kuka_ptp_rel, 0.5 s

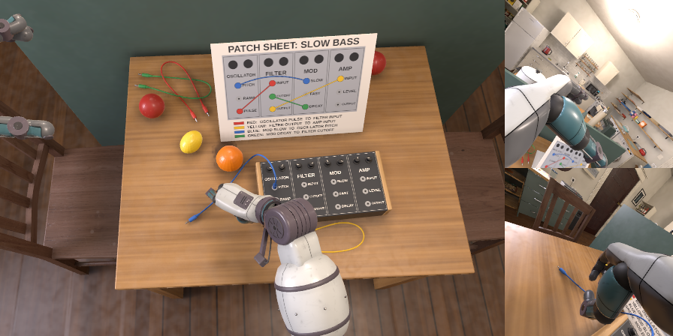R joints 79 27 -41 93 79 -71 -39, 771 6 95, 9 20 -98, 16 96 21, 12, tips 24 35 134, 26 81 135, 9 55 93. L joints 99 33 -9 129 35 -97 106, 679 205 701, 70 -70 -16, -71 -69 -13, 119, tips 21 13 152, 30 -130 154, 6 -130 154. Torso joints 370. Base. Camera 535 -169 1154, 32 15 -94, 42 -91 0

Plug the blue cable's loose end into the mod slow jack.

R: PTP_REL {A1 1.15, A2 -3.50, A3 -1.23, A4 -6.70, A5 4.10, A6 -4.17, A7 13.68}
R: GRIP(12.3)
L: PTP_REL {A1 0.17, A2 -0.02, A3 -0.02, A4 -0.06, A5 0.02, A6 -0.06, A7 -0.01}
SET_torso({t1 -0.8})
